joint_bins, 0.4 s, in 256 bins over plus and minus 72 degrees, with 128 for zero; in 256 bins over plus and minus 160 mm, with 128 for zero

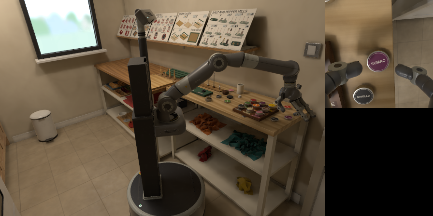R joints 3 47 -12 58 -13 81 30, 791 -113 40, 15 -1 -99, 39 -92 7, 54, tips 0 -39 162, 30 123 158, 0 37 164, -30 124 157. Torso joints 566. Base. Camera 3 -1243 675, 2 91 -42, 100 -5 -8

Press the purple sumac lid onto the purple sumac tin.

128 130 128 131 130 123 130 90 128 128 128 128 128 128 128 128 128 128 128 128 128 128 128 128
